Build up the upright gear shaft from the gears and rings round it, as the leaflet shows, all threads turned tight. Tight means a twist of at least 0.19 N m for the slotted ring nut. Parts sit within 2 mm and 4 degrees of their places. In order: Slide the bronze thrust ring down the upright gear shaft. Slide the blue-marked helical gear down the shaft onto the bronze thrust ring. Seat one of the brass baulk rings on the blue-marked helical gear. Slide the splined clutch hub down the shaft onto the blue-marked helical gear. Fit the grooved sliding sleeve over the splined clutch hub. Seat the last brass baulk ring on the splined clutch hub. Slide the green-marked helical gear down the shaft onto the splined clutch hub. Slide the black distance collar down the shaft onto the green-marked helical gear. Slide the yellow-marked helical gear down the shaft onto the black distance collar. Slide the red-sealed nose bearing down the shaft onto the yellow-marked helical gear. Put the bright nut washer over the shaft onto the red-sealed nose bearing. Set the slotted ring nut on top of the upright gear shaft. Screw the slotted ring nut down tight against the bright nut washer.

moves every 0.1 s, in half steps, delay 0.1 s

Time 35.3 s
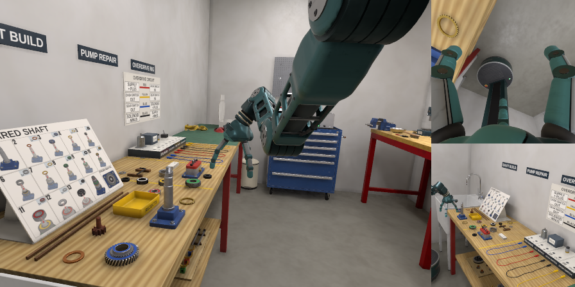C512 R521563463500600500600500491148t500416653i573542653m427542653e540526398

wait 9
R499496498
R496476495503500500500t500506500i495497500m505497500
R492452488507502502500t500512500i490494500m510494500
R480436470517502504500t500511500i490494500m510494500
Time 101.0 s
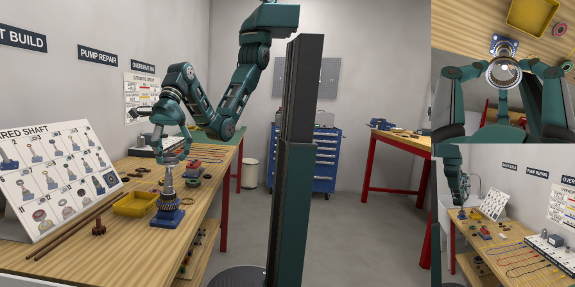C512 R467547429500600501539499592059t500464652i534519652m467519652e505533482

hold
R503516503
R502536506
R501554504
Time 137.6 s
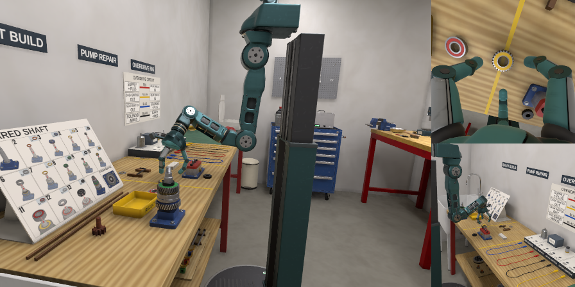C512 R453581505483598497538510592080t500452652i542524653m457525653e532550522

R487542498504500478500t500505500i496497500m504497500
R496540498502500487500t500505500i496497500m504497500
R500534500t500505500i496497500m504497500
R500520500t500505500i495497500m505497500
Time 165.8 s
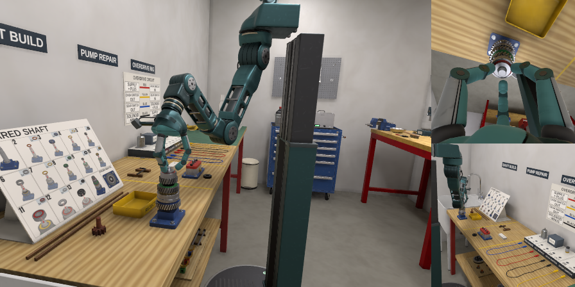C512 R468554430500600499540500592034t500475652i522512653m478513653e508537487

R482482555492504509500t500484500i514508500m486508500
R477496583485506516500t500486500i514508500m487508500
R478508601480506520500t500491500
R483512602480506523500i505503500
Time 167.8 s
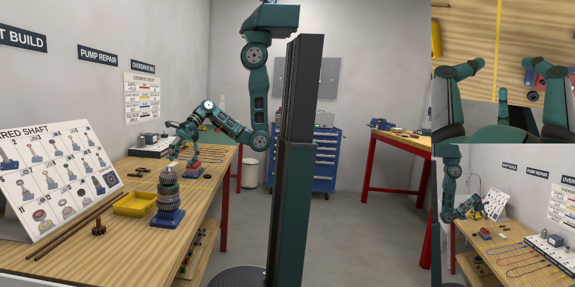C512 R465570511472596495556521580074t500455652i539523653m461523652e549549520

B499500501
B491500507
B476500519
R503498497 B460499532
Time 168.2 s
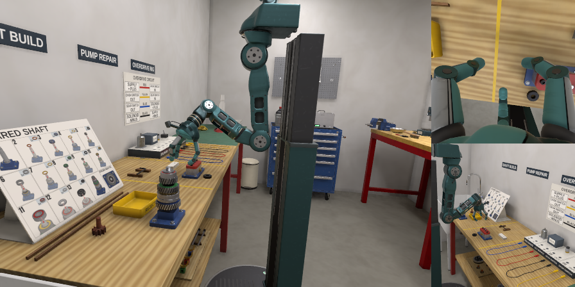C512 R466570510472596495555521581074t500455652i539523653m461523652e550549520

B449498541
R511494498501500502500 B445498544
B447498540
B457499533
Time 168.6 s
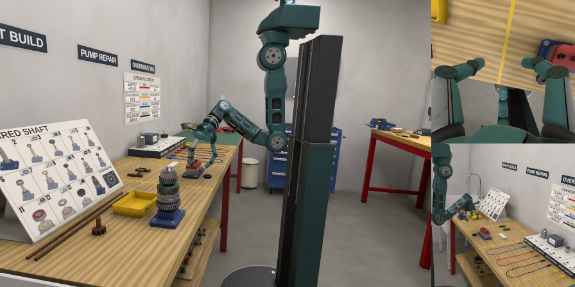C512 R490570500472596492545520587074t500455652i539523653m461523652e574549521

B473499521
R491504502 B490500508
hold
hold
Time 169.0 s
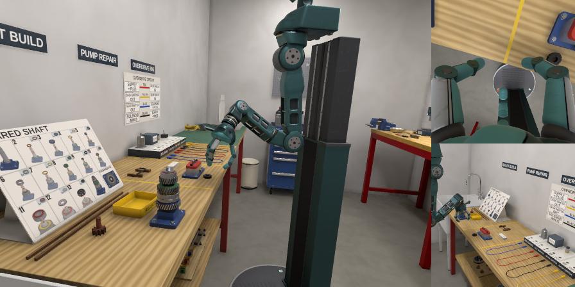C512 R502570497473596491540520589074t500455652i539523653m461523652e582549521

hold
hold
hold
hold
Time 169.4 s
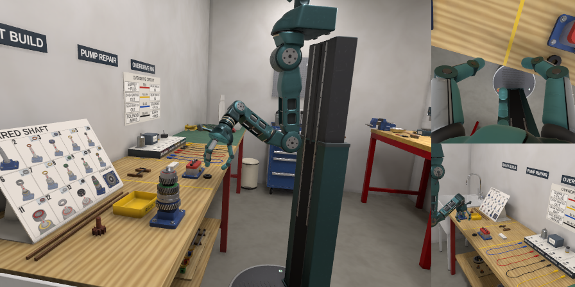C512 R500570497473596491541520589074t500455652i539523653m461523652e581549521

hold
R497490508500502500500
R500480524500506500500
R500484552502512499500
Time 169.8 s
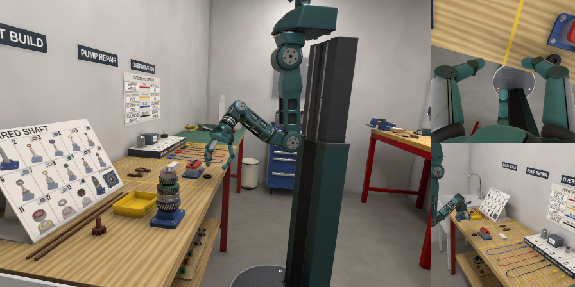C512 R500569498473596491542520589074t500455652i539523653m461523652e581549521

R499498578504518499500
R496514593507524499500
R497526595507526499500
R496532590507524499500
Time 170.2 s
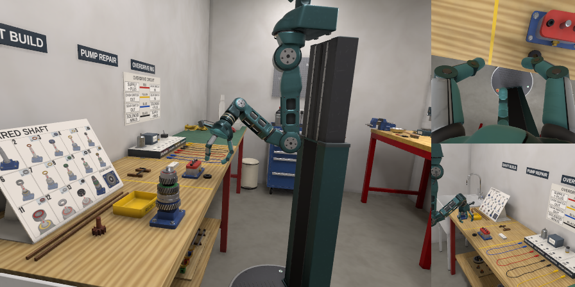C512 R500568512472596496551518584074t500455652i539523653m461523652e581549519

R497534582506520500500
R498534562504516502500
R500530540503510500500
R502518517
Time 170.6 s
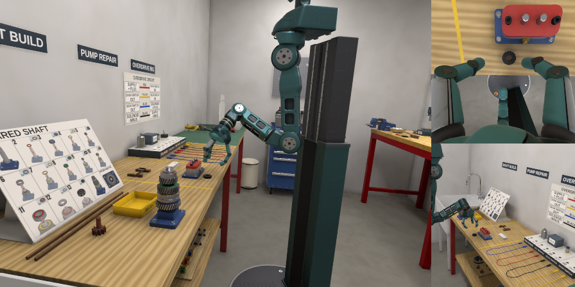C512 R499576529472596503564516575074t500455652i539523653m461523652e582549515

hold
hold
R499500498
R497502500t500503500i497499500m502499500
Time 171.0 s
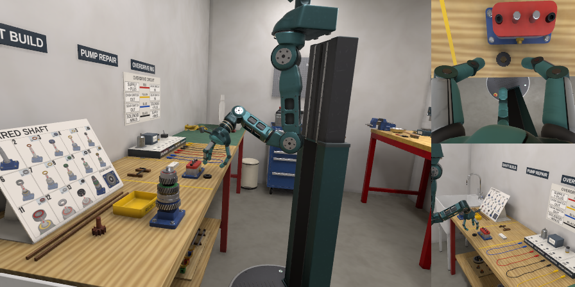C512 R499577531472596504565515575074t500455652i539523653m461523652e582549515

R491512502498500491500t500505500i496497500m504498500
R484526503497500481500t500505500
R477538504495500473500t500505500i495497500m504497500
R474546504495502470500t500505500i495497500m504497500
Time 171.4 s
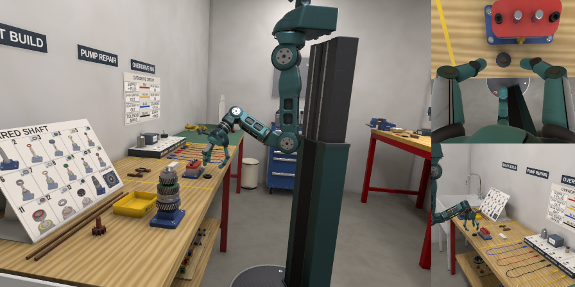C512 R498580531478598503565512575067t500459652i536521653m463521653e578550517

R480546504496502471500t500505500i495497500m504497500
R489542502496500477500t500505500i495497500m504497500
R496538501497500487500t500505500i495497500m504497500
R498532501t500505500i495497500m504497500
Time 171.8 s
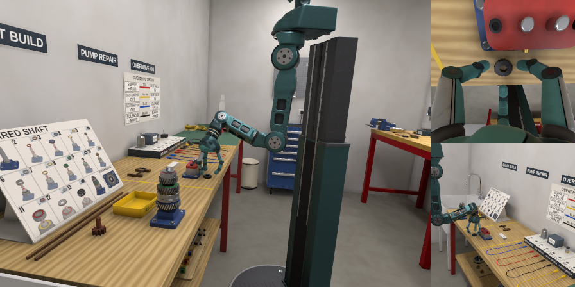C512 R494590531499600500567500574053t500466652i530517653m469518653e566550522

R500520500t500505500i495497500m504497500
Rt500505500i495497500m504497500
Rt500505500m504497500
Rt500505500i495497500m504497500
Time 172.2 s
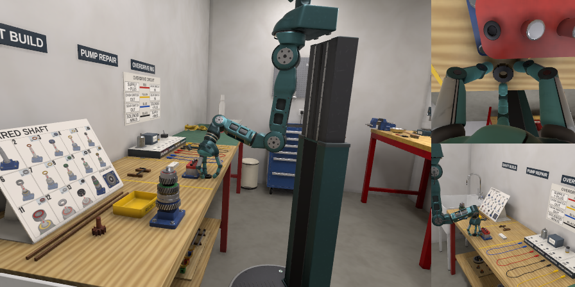C512 R494594532500600500567500574043t500471652i526515653m473516652e566550522

Rt500505500i495497500m504497500
Rt500501500i495497500m504497500
Rt500505498i493496497m507496497
Rt500515493i481489490m519489490
Rt500525488i470483481m530483482
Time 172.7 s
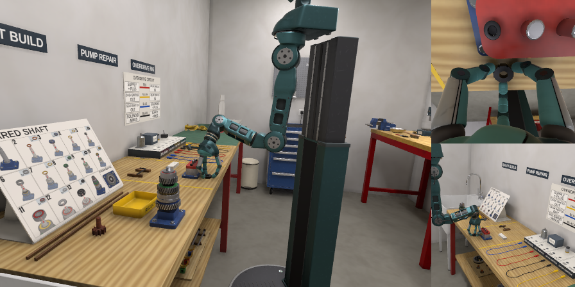C512 R494593532500600500567500574036t500475653i523513653m476514653e566550522

Rt500526486i468482479m532482480
hold
hold
R500484497501498502500
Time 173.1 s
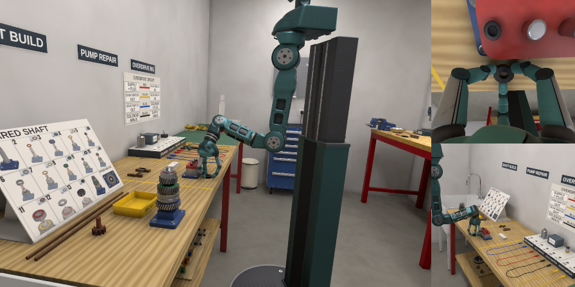C512 R494594532500600500567500574033t500477651i521512652m477513652e566550522

R498464494500496503500t500524487
R491442487501490510500
R486430475502484514500
R482430460503478521500
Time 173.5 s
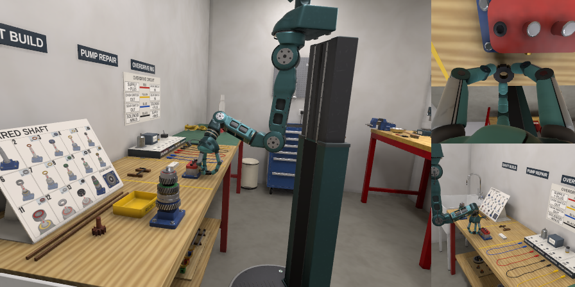C512 R493586530495600501564502577033t500477651i521512652m477513652e565550522

R477436451502476524500
R476444444501472526500
R473450441502470524500
R471456435501468520500
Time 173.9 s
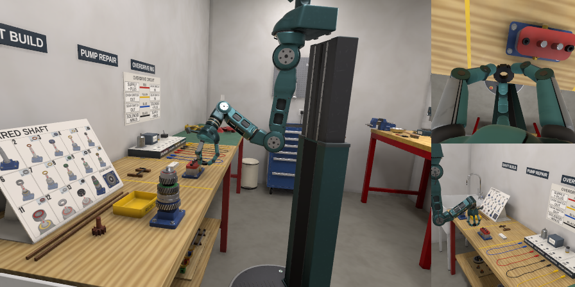C512 R489574521481598500550510586033t500477651i521512652m477513652e565550522

R470458428500468516500
R469462424501466510500
R469464418501464504500
R469466415503464503500
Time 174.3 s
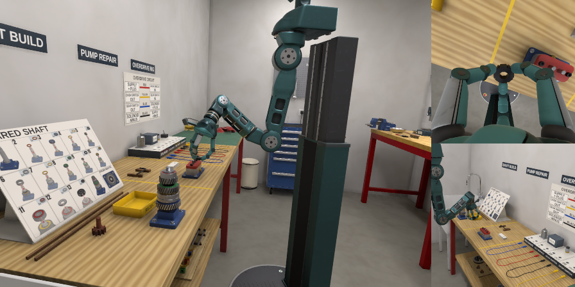C512 R482565506470595496527513595033t500477651i521512652m477513652e559549521

R470468413503464503500
R471470411503464503500
R474472409501466504500
R476474407501466504500
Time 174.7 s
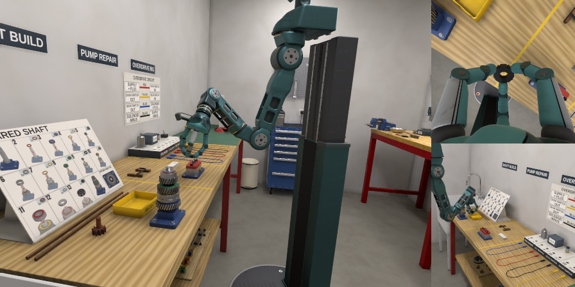C512 R475558486470595490498510599033t500477651i521512652m477513652e542545516

R476476405503466503500
R477476403503466500500
R479478402505468496500
R481480405509472489500
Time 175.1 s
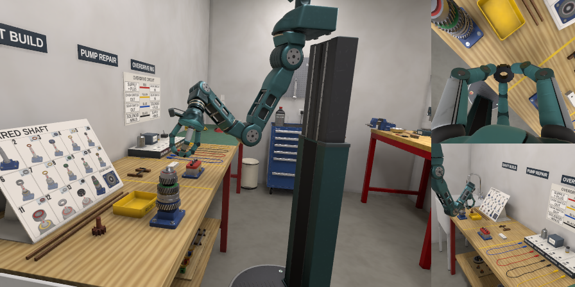C512 R471553466472595485474508596033t500477651i521512652m477513652e530539506

R484482408514474483500
R487484414516476478500
R488486415517478477500
R489488414517478477500
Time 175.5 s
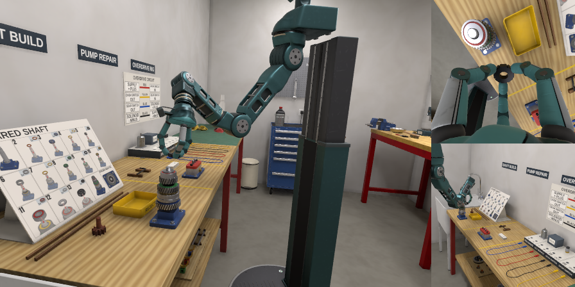C512 R468550447487599491458503591033t500477651i521512652m477513652e517525492

R493490416514480480500
R498496430510484487500
R501502449505488493500
R502504472
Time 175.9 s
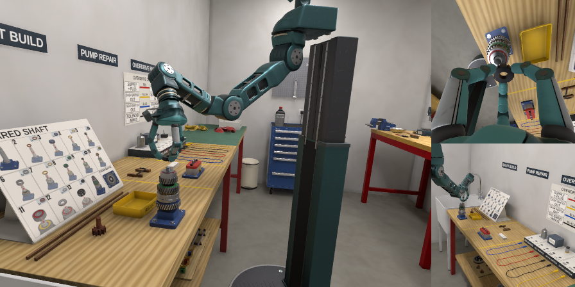C512 R467549431500600500446500584033t500477651i521512652m477513652e510510480

hold
hold
hold
hold
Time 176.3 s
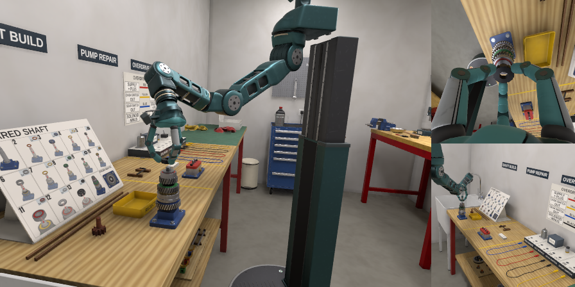C512 R467549429500600500445500583033t500477651i521512652m477513652e510509479

hold
R498500501
hold
hold
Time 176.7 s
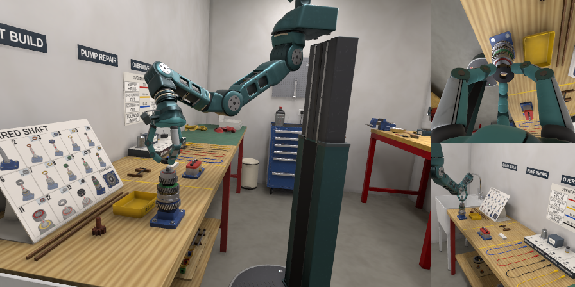C512 R467549429500600500445500583033t500477651i521512652m477513652e510510479

hold
R501508502
R503516500
R503520500
